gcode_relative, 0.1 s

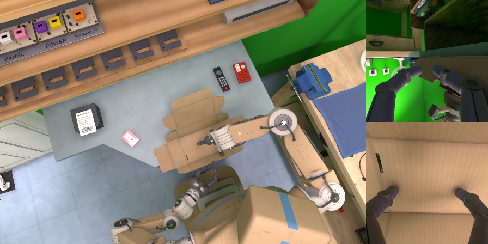R 386 -37 898, 15 1 -99, 0 100 1, 89, tips 0 -53 146, 0 52 147. L 251 9 902, 47 -82 -34, 87 50 -1, 15, tips 0 16 146, 0 -15 146. Base. Camera 239 174 2087, 23 -10 -97, -37 -93 1

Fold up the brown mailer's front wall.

T1 G91 G1 X0.0 Y0.0 Z0.0 A0.0 B0.0 C0.0 S73.9
T1 M100 (thumb) 0.0 1.2 -0.1
T2 G91 G1 X5.1 Y-0.6 Z6.6 A1.6 B1.5 C-0.1 S15.7
